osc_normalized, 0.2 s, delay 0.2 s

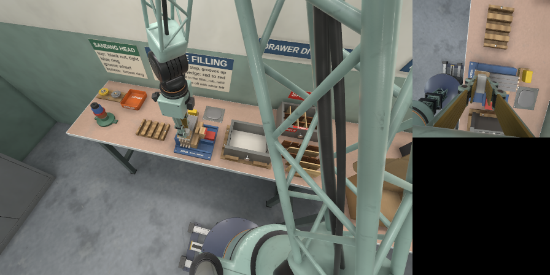R 438 424 134, 1 -1 -100, 100 -1 1, 24. Camera 46 226 761, 51 12 -85, 23 -97 0

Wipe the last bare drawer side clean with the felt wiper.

[0.000, 0.000, 0.000, 0.000, 0.000, 0.000, 0.87]
